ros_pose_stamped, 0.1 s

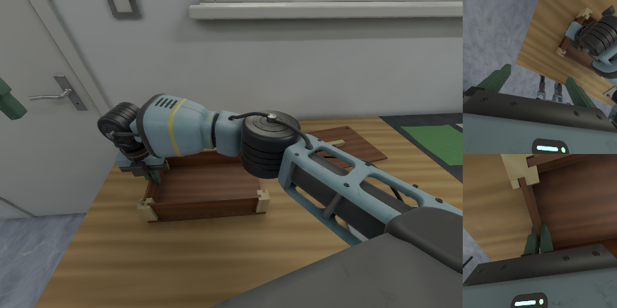R 547 102 64, -1 0 -100, -23 -97 0, 5. L 454 240 374, 0 0 -100, 0 -100 0, 110. Base. Head -18 45. Camera 187 -25 483, 67 -22 -71, -31 -95 0
right_pose: {position: {x: 0.5469, y: 0.1025, z: 0.0639}, orientation: {x: 0.993, y: -0.116, z: -0.004, w: 0.000}}
right_gripper: {position: 0.0051}
left_pose: {position: {x: 0.4544, y: 0.2397, z: 0.3742}, orientation: {x: 1.000, y: 0.000, z: 0.001, w: 0.000}}
left_gripper: {position: 0.1100}
base: {forward: 0.0000, left: 0.0000, turn_left: 0.000}
head: {pan: -0.315, tilt: 0.788}

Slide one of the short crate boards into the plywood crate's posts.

right_pose: {position: {x: 0.5460, y: 0.1027, z: 0.0583}, orientation: {x: 0.993, y: -0.116, z: -0.004, w: 0.000}}
right_gripper: {position: 0.0004}
base: {forward: 0.0001, left: 0.0000, turn_left: 0.000}
